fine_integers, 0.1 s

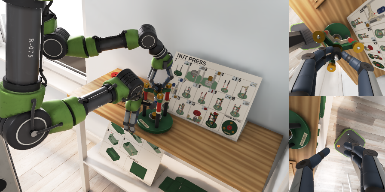R 372 -107 129, 0 0 -100, -74 -67 0, 35, tips 0 -26 145, 12 25 146, -12 25 146. L 555 -8 206, 0 0 -100, 96 -28 0, 17, tips 0 18 145, 12 -16 147, -12 -16 146. Base. Camera -32 -770 770, 47 69 -55, 85 -52 7
37187,-10691,12869,28692,-12767,-61,3470,0,-2636,14480,1152,2550,14624,-1152,2538,14645,55497,-849,20555,-25136,-18808,-50,1680,0,1792,14471,1151,-1614,14674,-1152,-1583,14645,0,0,0

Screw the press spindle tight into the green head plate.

37166,-10703,12867,28693,-12767,-56,3503,0,-2716,14471,1151,2607,14629,-1151,2493,14637,55448,-721,20741,-22043,-22333,-41,1798,0,1948,14474,1151,-1762,14671,-1151,-1733,14641,5,0,-2
